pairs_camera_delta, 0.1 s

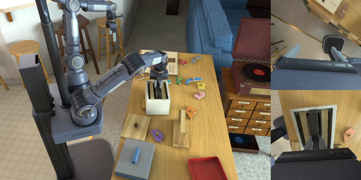R 146 -24 1535, 0 76 65, 100 0 0, 21. L -172 -405 1778, 0 76 65, 31 62 -72, 110. Base. Camera 1145, 0 -76 -65

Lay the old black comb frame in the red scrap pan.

R: position x=+0 y=-38 z=-33 rotation rx=+0.0 ry=-0.1 rz=+0.0 grip=-21 | L: position x=+0 y=+0 z=+0 rotation rx=+0.1 ry=+0.0 rz=+0.0 | base forward=+0 left=+0 turn_left=+0.0
